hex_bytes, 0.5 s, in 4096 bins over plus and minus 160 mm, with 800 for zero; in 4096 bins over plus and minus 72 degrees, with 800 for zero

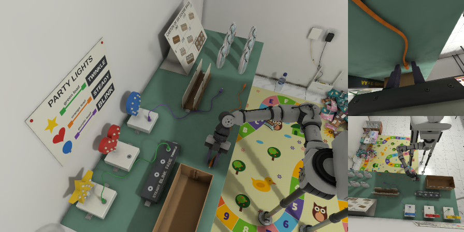R 182 1089 528, -28 76 -59, 90 0 -43, 29. Base. Camera 1105, 0 80 59, 100 0 0

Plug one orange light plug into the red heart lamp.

80A8028138038037FDFF1800800800
